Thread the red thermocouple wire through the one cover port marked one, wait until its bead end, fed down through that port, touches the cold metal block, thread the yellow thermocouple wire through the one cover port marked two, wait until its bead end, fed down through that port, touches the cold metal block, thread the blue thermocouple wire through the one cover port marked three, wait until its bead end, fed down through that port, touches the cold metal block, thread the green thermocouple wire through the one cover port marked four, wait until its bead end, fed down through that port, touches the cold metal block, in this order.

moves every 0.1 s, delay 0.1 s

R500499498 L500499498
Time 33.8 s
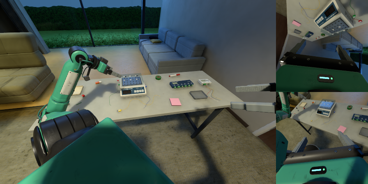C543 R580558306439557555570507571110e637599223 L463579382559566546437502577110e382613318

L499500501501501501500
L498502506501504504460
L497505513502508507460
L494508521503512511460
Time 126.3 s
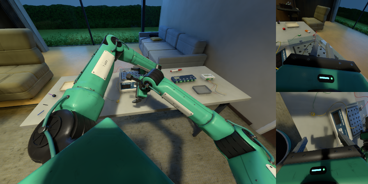C543 R493603358460580545507454589110e584590279 L485598435412518545545499589026e464539371

L502487494508497485500
L498493495511496481500
L495496496512495479500
L495497496512494478500
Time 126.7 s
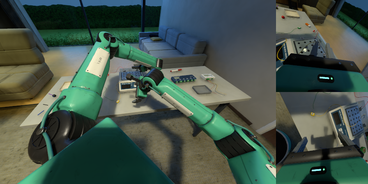C543 R493603358460580545507454589110e584590279 L485595434416532544538478590026e459537370

L495498496512492478500
L495498497511491479500
L495498497511491479500
L495498496510490479500
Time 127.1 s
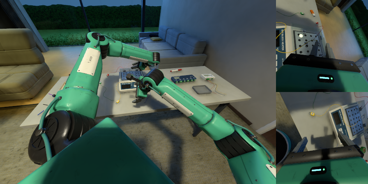C543 R493603358460580545507454589110e584590279 L483594433424550542516453587026e448537370

L495497496509489479500
L495497497509488479500
L495498496509487479500
L495498496508486479500
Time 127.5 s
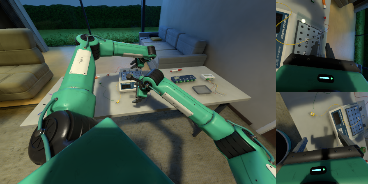C543 R493603358460580545507454589110e584590279 L481594432436567538484440579026e437539369

L495497496507486480500
L495498497506485480500
L496498496505485481500
L496498496504484481500
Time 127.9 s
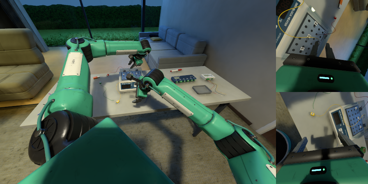C543 R493603358460580545507454589110e584590279 L479594430453582533446444563026e425542366

L496498496504483481500
L495498496503482481500e482504494
L495498496502482482500
L495497497501482482500
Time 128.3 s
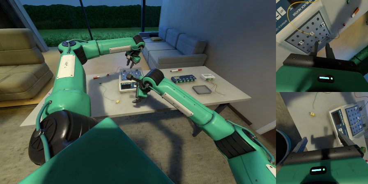C543 R493603358460580545507454589110e585590279 L477594429470591527418461542026e417545364

L495498497500482482500
L495498496500481482500
L495498496499481483500
L496497496497482484500
